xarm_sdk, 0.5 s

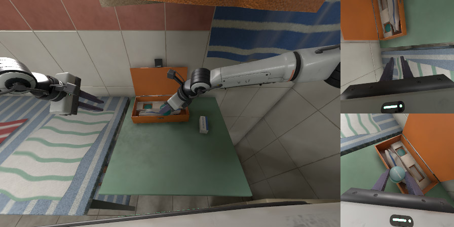R 545 -15 108, 39 42 -82, 75 -66 1, 55. L 529 281 162, 49 -18 -85, -87 2 -50, 24. Base. Head -4 49. Camera 148 -6 518, 66 -5 -75, -8 -100 0
right.set_servo_cartesian([545.0, -14.8, 108.2, 179.0, -34.8, 49.2])
right.set_gripper_position(365)
left.set_servo_cartesian([529.5, 280.5, 161.8, -149.7, -8.5, -96.5])
left.set_gripper_position(162)
base.move(0.0, 0.0, 0.0)
head.move(-4.4, 48.8)

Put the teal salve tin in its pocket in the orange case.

right.set_servo_cartesian([638.1, 75.5, 125.1, 178.8, -42.2, 24.5])
right.set_gripper_position(340)
left.set_servo_cartesian([529.4, 280.4, 161.7, -149.7, -8.6, -96.6])
base.move(-0.2, 0.0, 0.0)
